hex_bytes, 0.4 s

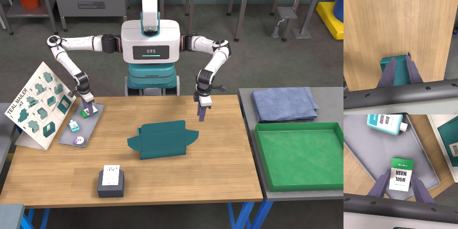R -466 1472 1359, 0 100 0, -62 0 78, 58. L 170 1218 1101, 0 100 0, 16 0 -99, 29. Base. Camera 1491, 2 74 67, 100 -2 0

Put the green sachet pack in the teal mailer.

80080080080080080096A800800800800800800C6E800800800
